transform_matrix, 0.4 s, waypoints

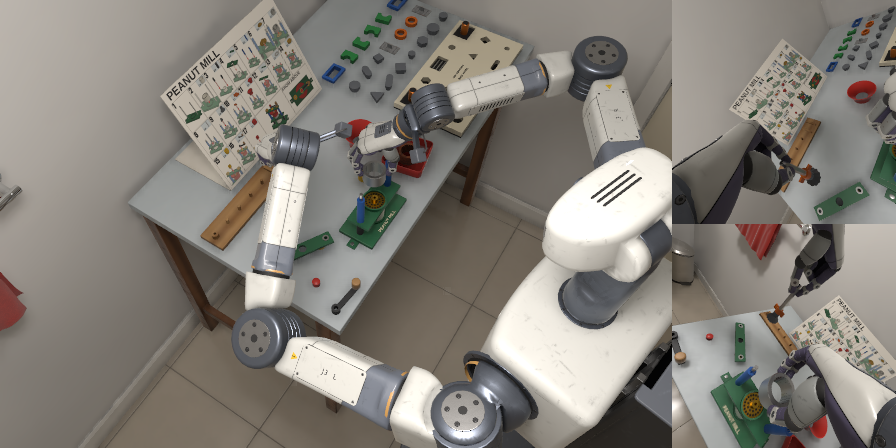R 559 -132 207, 0 0 -100, 80 59 0, 46, tips 15 15 124, 24 76 126, 7 77 126, -10 43 56, -22 42 51. L 655 29 274, 0 0 -100, -94 33 0, 0, tips 15 -37 124, 16 -55 125, 7 -45 63, -10 -43 56, -22 -42 51. Base. Camera 45 480 1268, 38 -36 -85, -71 -70 -2
right matrix: -0.595 0.804 0.002 0.559 0.804 0.595 0.004 -0.132 0.002 0.004 -1.000 0.207; gripper: 0.046; thumb: 0.015 0.015 0.124; index: 0.024 0.076 0.126; middle: 0.007 0.077 0.126; ring: -0.010 0.043 0.056; little: -0.022 0.042 0.051
left matrix: -0.332 -0.943 0.005 0.655 -0.943 0.332 0.002 0.029 -0.003 -0.004 -1.000 0.274; gripper: 0.000; thumb: 0.015 -0.037 0.124; index: 0.016 -0.055 0.125; middle: 0.007 -0.045 0.063; ring: -0.010 -0.043 0.056; little: -0.022 -0.042 0.051
base: 0.000 0.000 0.000

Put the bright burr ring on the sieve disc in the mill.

right matrix: -0.594 0.805 0.003 0.562 0.805 0.594 0.002 -0.142 0.000 0.004 -1.000 0.123; gripper: 0.031; thumb: 0.016 0.029 0.122; index: 0.023 0.069 0.125; middle: 0.007 0.070 0.124; ring: -0.011 0.043 0.055; little: -0.021 0.041 0.052
left matrix: -0.332 -0.943 0.005 0.654 -0.943 0.332 0.002 0.029 -0.003 -0.004 -1.000 0.274; thumb: 0.017 -0.050 0.119; index: 0.018 -0.043 0.120
